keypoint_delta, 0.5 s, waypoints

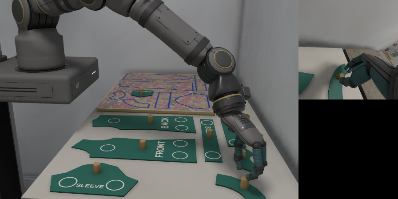R 192 320 539, 0 100 0, 40 0 -91, 24, tips 13 21 105, 18 57 105, 4 57 105. Base. Camera 365, 0 31 95, 100 0 0

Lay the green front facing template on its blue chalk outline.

R499527501504500491497500508t500506500i500495500m500495500 B500500500
